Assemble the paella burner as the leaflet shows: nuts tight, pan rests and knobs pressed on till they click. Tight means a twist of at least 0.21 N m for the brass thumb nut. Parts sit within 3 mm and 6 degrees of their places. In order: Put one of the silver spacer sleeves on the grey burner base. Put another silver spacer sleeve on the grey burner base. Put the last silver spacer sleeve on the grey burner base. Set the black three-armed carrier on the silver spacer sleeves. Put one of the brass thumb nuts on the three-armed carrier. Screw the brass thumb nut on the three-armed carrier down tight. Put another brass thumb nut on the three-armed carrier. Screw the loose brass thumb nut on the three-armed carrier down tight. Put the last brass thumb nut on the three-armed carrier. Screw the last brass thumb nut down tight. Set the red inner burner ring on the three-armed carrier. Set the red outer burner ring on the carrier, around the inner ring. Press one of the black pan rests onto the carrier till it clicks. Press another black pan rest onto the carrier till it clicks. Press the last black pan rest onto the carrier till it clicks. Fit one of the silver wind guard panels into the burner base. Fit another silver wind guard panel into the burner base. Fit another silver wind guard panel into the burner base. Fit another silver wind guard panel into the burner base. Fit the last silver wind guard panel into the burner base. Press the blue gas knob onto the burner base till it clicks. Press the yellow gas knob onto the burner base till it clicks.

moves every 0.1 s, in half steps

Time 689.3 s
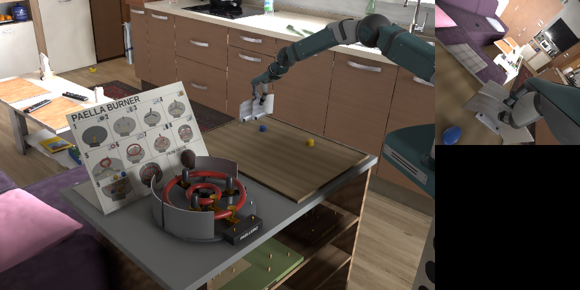C528 R543656654503600503432500573000t515537624i522550625m503551625e616568573

R497400492496504501500
R493398480492508503500
R483420456485514506500
R473446428476520507500
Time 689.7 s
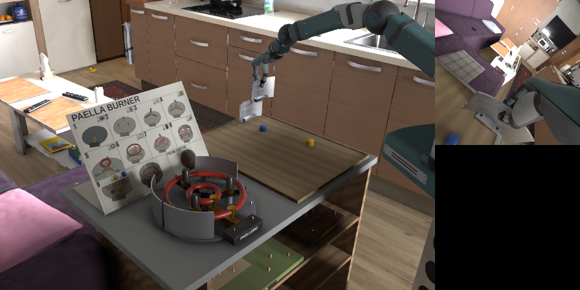C528 R541637649500600497436502577000t515537624i522550625m503551625e618557568

R466474411470528507500
R463490404469532508500
R463502404466536507500
R462502402465540506500
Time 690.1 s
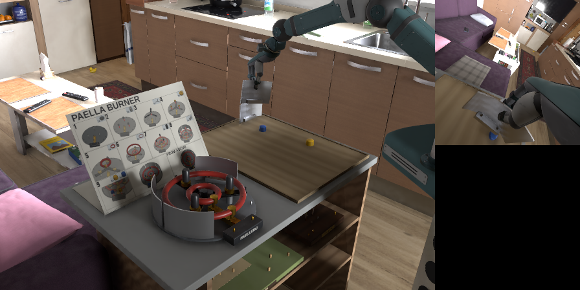C528 R534633630491597476454517587000t515537624i522550625m503551625e616551561

R462502402463544504500
R464500401464548501500
R462500399464552498500
R464502398465554496500
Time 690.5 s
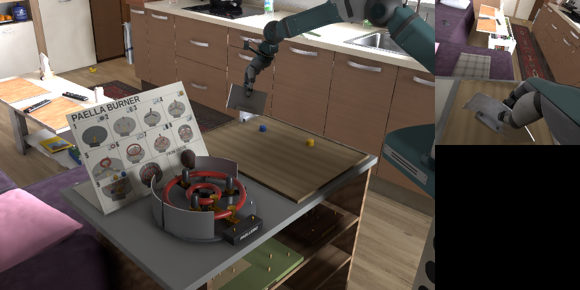C528 R525634608478588458484540590000t515537624i522550625m503551625e612549554

R467502396467556492500
R474500395470558489500
R485500393473558487500
R498500391477558485500
